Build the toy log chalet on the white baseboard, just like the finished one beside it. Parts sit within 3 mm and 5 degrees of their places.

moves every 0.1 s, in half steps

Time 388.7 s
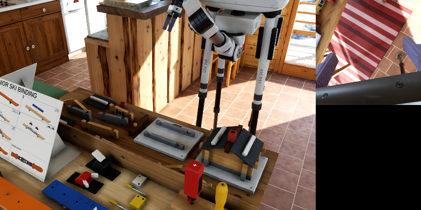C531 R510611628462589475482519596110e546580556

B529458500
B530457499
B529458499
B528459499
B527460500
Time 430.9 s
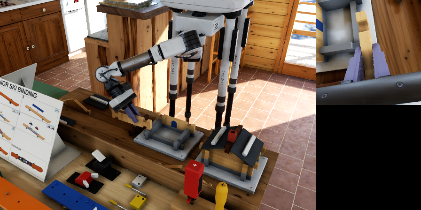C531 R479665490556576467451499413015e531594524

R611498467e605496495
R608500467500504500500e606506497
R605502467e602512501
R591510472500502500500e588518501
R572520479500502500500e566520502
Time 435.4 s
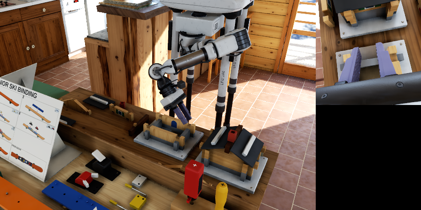C531 R532661484553575461448492415026e585595533

R609482516491498506500e604500574
R607482512490500507500e601512580
R607482506490500507500e601534583
R607480498490498507500e588530587
R608482492489498506500
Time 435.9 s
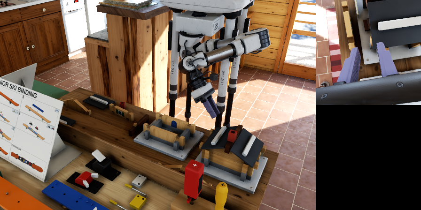C531 R561656486548575455449482416029e612600554

R603496485489498506500
R596516481490498507500
R588544475490498507500
R578566477490500504500
R558576482493500504500
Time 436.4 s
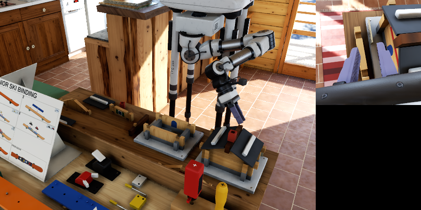C531 R586662480545573448452471417029e625609571

R538574488494500503500
R518558493
R507538496
R501518499
hold
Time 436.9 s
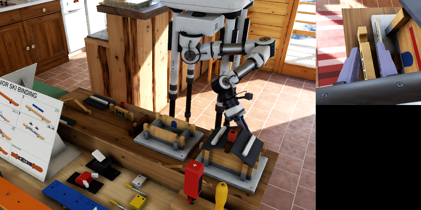C531 R591675478544572446452468418029e628617573

R499500501
hold
hold
R500510500
R500522500
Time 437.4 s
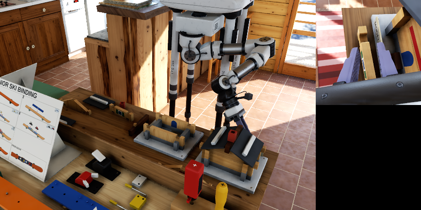C531 R591675478544572446452468418029e628618572

R500538500
R500546500500498500500
R499540501e500516492
R499526501
R500510500
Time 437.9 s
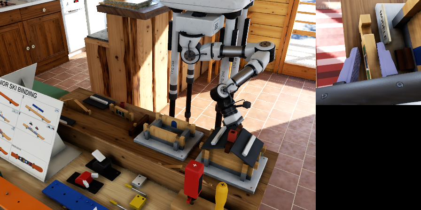C531 R591685478544572447453468418029e628622570

hold
hold
R500500500500500500471
hold
hold
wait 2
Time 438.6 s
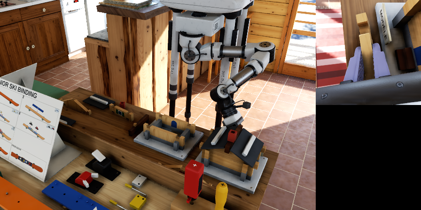C531 R591685478544572447453468418016e628623570

hold
hold
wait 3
Re503510503
Re507530507
Re508544509
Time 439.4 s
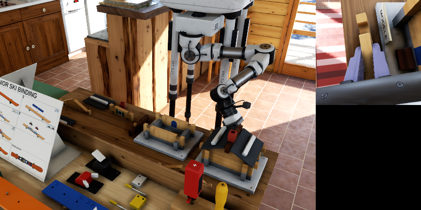C531 R591686478544572447453468418015e628625571

Re506548506
R499490499
R500474500
R500446500500502500500
R499418501
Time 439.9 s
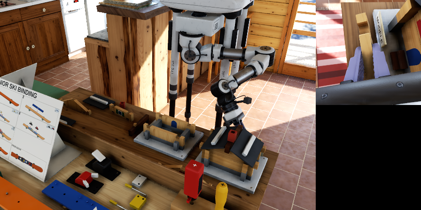C531 R591678478544572447452468418015e629628572

R491414511503510500500
R483428523504522499500
R476446532504532496500
R471460537506536494500
R469466537506538494500
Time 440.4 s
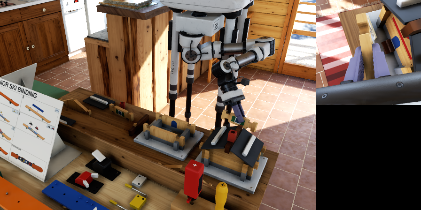C531 R585662486533573440433474431015e631619582

R466470534504538496500
R464470529504538496500
R462470527506538494500
R459468524504538493500
R456468518503538494500e503510514
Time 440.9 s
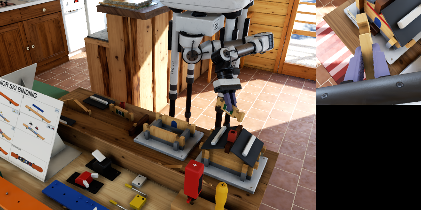C531 R575654493515574435412481457015e633616592

R453472512503538494500e503516503
R449478508503538494500
R446486502501538493500
R442496498501538493500
R439506493501538493500
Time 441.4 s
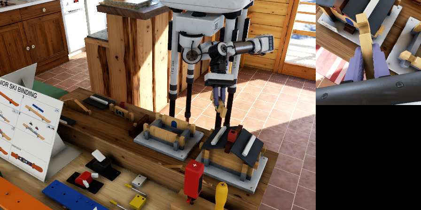C531 R561650494497575434401487490015e633618590

R436512487501538493500
R434518481500538492500
R431520478499538493500
R428520475499538493500
R425518473499538493500
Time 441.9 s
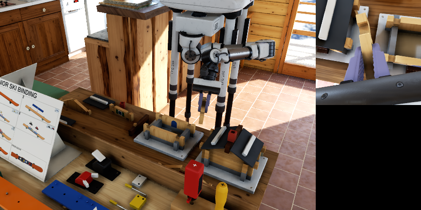C531 R543655489480576438403495524015e630620577

R424520468499538493500
R425520467497538494500
R435526471497532494500
R449532477497524497500
R466534486499516499500
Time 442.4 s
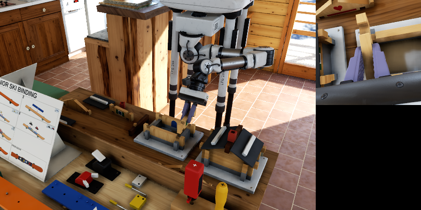C531 R526662482467576444414500551015e623623561

R482530493499508499500
R496520499
hold
hold
hold
R500500500500502500500
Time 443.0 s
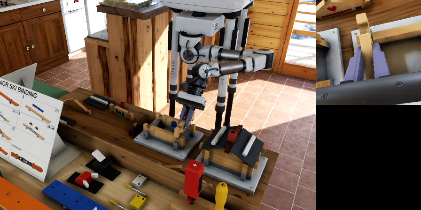C531 R525665481467576445415501552015e623626559

hold
R499502499
R499506499
R499508499
R499508499
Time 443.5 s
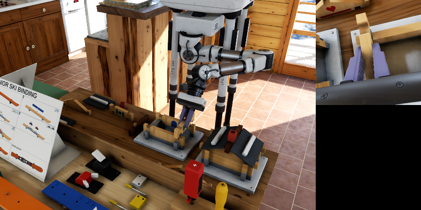C531 R525666481466576445415501553015e623627558

R499508499
R500510500
R500510500
R500512500
R500512500
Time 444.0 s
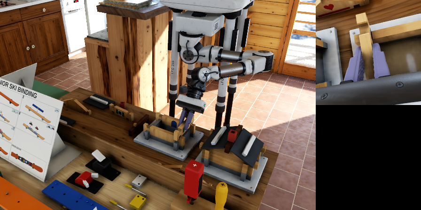C531 R524669481466576445415501553015e622628558

R501512501
R501510501
R500512500
R499512499
R500508500
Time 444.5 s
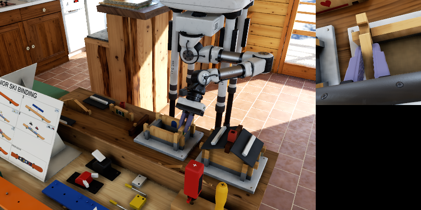C531 R524672481466576445415501553015e623630558

hold
hold
hold
R500502500500500500512
hold
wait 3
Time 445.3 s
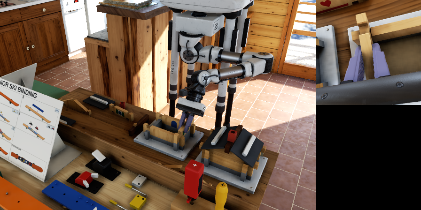C531 R525672481466576445415501553015e623630558

hold
hold
hold
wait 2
R500484500e501486501
R500466500e497472500
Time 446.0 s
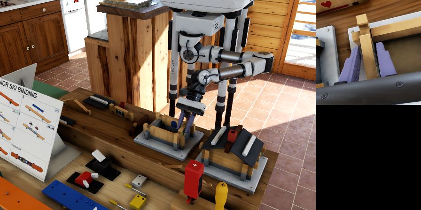C531 R525670481466576445415501553027e623630558

R496446504500504500500
R487436510500508500500
R472448520500518500500
R455474534501528499505
R443494542501534499500
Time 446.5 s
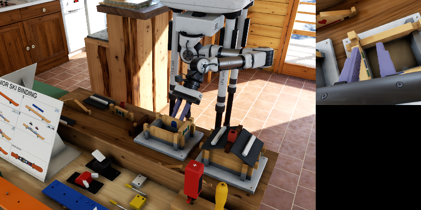C531 R517659486458576451425501566027e622623558

R439504546501538501500
R437510548501540501500
R437512548500540500500
R439512549501538499500
R440512550501538499500
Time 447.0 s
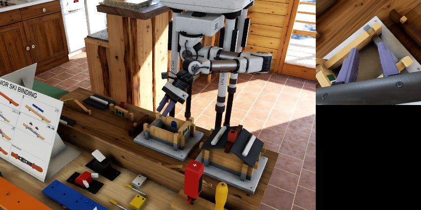C531 R501662499444577469452501588032e618627551

R440512550500538500500
R439514549500540500500
R440514548501540499500
R442512549501538499500
R442512549500538500500
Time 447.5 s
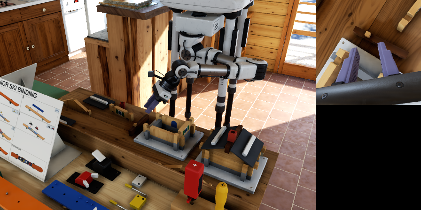C531 R486665512438578490485501599032e610631541

R442512549500538500500
R442512549500540500500
R443512551501540499500
R443514551501538499500
R444514549500538500500
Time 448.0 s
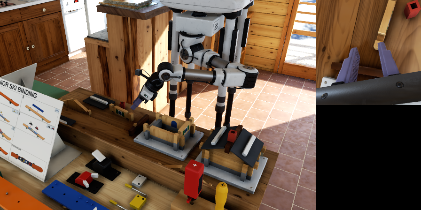C531 R470669526439578513521500598032e596635530

R443512548500538500500
R444512549500538500500
R446512548500538500500
R447512546500538500500
R453514541499532499500
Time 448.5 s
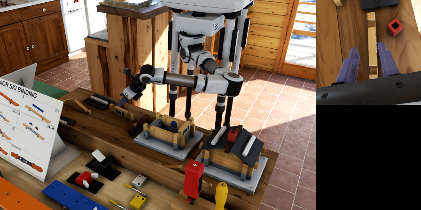C531 R457671537446578531551500586032e578639520

R463514534499526499500
R474512522500518500500
R486510514500512500500
R493506507
hold
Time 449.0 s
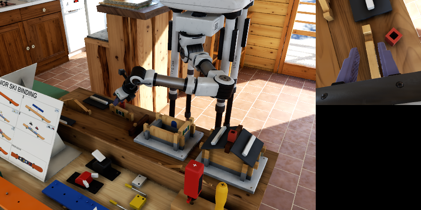C531 R451674543452579539563500577032e568641517

hold
hold
R500510500
R500524500501500501500
R500542500
R501552499
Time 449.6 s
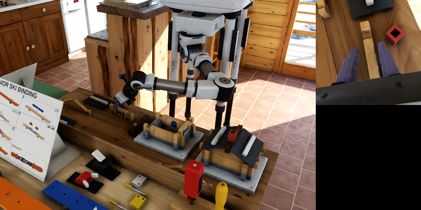C531 R451681543452578539563500577032e569644517

R501546501
R501530501
R500514500
hold
hold
R500500500500500500468
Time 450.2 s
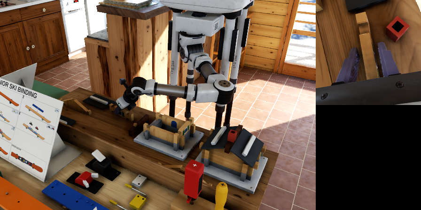C531 R451686543452578539563500578032e569647518

hold
hold
hold
hold
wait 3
R500486500
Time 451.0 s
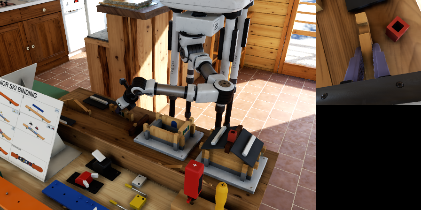C531 R451686543452578539563500578015e569647518

R503470497500496500500
R509452492500488500500
R516442482500480500500
R523444475500472500500
R527456470500466500500
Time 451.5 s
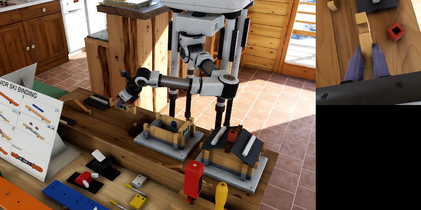C531 R454674540447578532552500585015e575640519

R530468468500464500500
R530474468500464500500
R531478466500464500500
R531480466500462500500
R531482466500462500500
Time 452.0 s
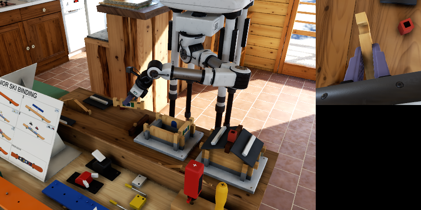C531 R462668531439578513521500598015e588632524

R531482466500462500500
R531482466500464500500
R531482466500464500500
R533484468500464500500
R534484466500462500500
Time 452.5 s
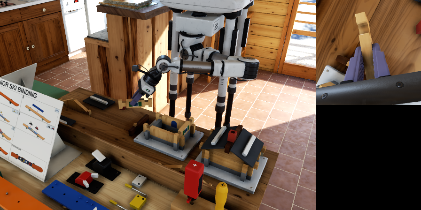C531 R471663522438578492487500599015e597624531

R534484466500462500500
R534486466500462500500
R536490468500462500500
R534492469499464499500
R536494468499464499500
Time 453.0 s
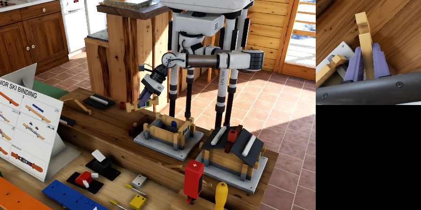C531 R480660513445578471454500589015e602617536

R536498468500462500500
R536498468500462500500
R536500468500462500500
R536500468500464500500
R537504469500464500500
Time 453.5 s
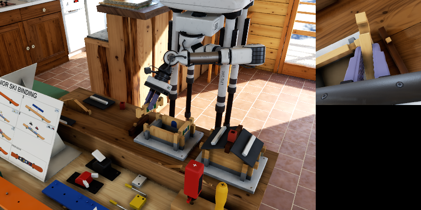C531 R489659505457578455427500569015e604612539

R533512473501468499500
R524522479501474499500
R514526489499484499500
R507524496
R501514499500498500500
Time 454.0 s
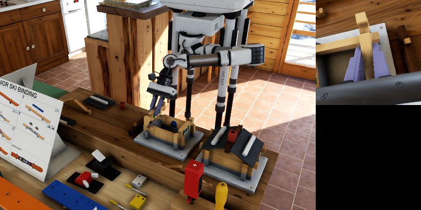C531 R495664500467578447415500553015e604612539

hold
R500500500
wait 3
R500502500
R501506499
R500508497
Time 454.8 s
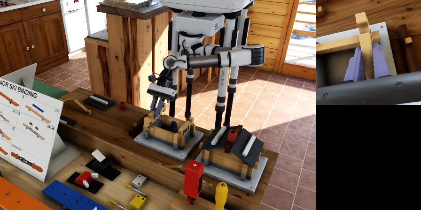C531 R495666500467578447415500553015e604613538

R500510497
R500510500
R500510500
R500512500
R500512500
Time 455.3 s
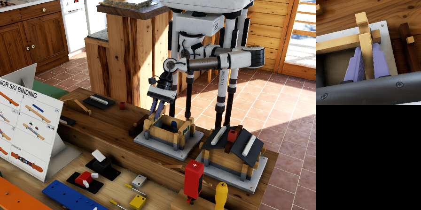C531 R495669499467578447415500553015e603615538

R501512501
R501510501
R500512500
R500512500
R500512500
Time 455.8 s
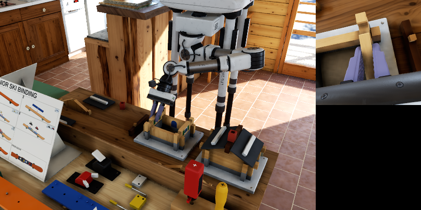C531 R495671499467578447415500553015e603617537

R499508501
hold
hold
R500502500500502500512
hold
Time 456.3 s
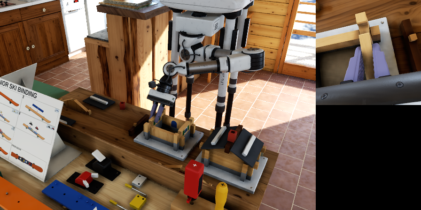C531 R495672500467578447415500553015e603617537

hold
hold
hold
hold
R500486500
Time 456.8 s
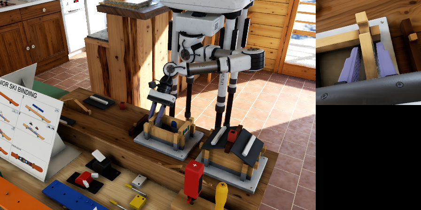C531 R495673500467578447415500553027e604618537

R500470500
R496448501500498500500
R489434506500494500500
R472446514501486499500
R455470522501480499505e431454461
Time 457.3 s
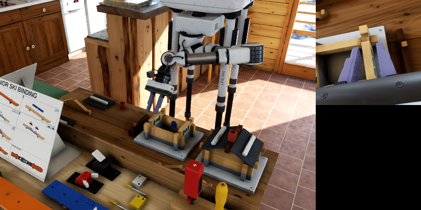C531 R492660501470578446413500549027e600610536

R436492532501472499500e399454446
R425502540503466500500e372480433
R418506545503464500500e356508428
R416508543503462500500
R418510545501462499500
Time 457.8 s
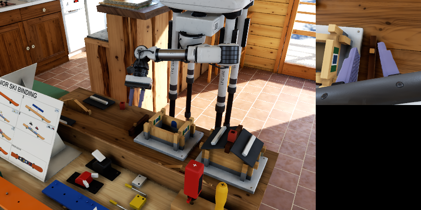C531 R473660511487580442402499521032e567606521

R419508546501462499500
R418508548503464500500
R416508546503464500500e361486508
R416510546501464501500e364490519
R416508546501462501500
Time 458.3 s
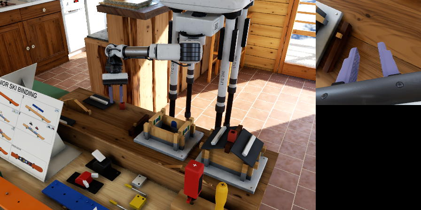C531 R451663524507581442401499487032e528603521

R418508548504462501500
R418510548504464501500
R418510548501464501500e389512547
R418510548501464501500e394498560
R416508546501464501500e399496569
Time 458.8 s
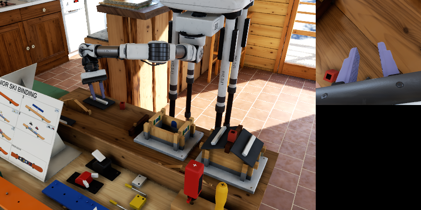C531 R429665537525583450411500454032e497606532

R416508546501464501500e403500576
R416508549501464504500e405510580
R416508549501464504500e412514587
R419508546501466501500e414526596
R422508540500468503500
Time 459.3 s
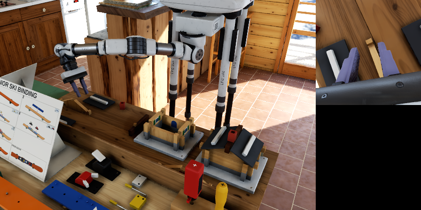C531 R407667550539584463431500428032e473609555

R433514535500472503500
R450520527500478503500
R469522517501486501500
R484518507
R494512503499498501500
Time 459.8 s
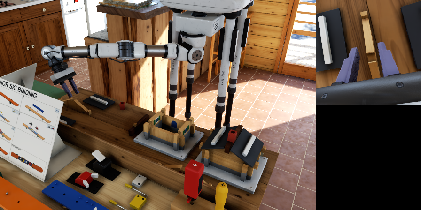C531 R396672557544585471445501417032e460621574

hold
hold
hold
R499506499
R499516499
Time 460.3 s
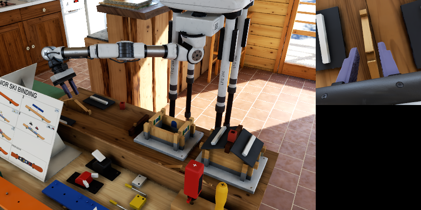C531 R396673557543585471445499417032e460621574

R500532500501500499500
R501544499
R501548499
R500544500
R500530500
